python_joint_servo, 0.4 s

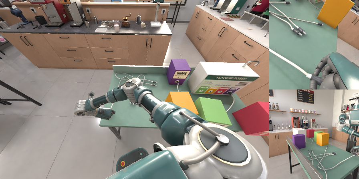R joints 65 -1 -103 71 -109 109 18, 445 38 29, 15 -7 -99, -43 -90 0, 2, tips 18 35 106, 18 59 107, 6 45 63, -10 43 56, -22 42 51. Torso joints 834. Base. Camera 123 -31 687, 56 -24 -80, -40 -92 0
arm.servo_j([1.142, -0.023, -1.801, 1.240, -1.908, 1.908, 0.310])
arm.gripper.move(0.002)
arm.move_thumb(0.018, 0.035, 0.106)
arm.move_index(0.018, 0.059, 0.107)
arm.move_middle(0.006, 0.045, 0.063)
arm.move_ring(-0.010, 0.043, 0.056)
arm.move_little(-0.022, 0.042, 0.051)
torso.move(0.834)
base.move(0.000, 0.000, 0.000)

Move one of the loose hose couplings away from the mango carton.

arm.servo_j([1.124, -0.028, -1.817, 1.210, -1.923, 1.882, 0.296])
arm.gripper.move(0.001)
arm.move_thumb(0.019, 0.045, 0.101)
arm.move_index(0.020, 0.048, 0.101)
arm.move_ring(-0.011, 0.044, 0.056)
arm.move_little(-0.021, 0.041, 0.052)
